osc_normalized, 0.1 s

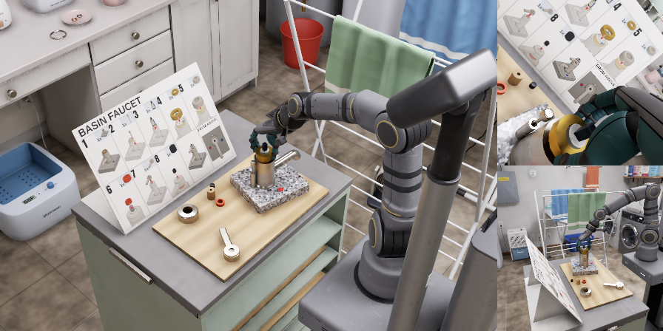R 485 -61 148, -1 0 -100, 100 3 -1, 41, tips 13 13 105, 20 67 105, 4 66 105. Base. Camera -319 912 1212, 50 -56 -66, -75 -66 0

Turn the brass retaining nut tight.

[0.003, 0.003, 0.000, -0.001, 0.002, -0.203, 0.34, 0.000, 0.000, 0.000, 0.000, 0.000, 0.000, 0.000, 0.000, 0.000, 0.000, 0.000, 0.000]
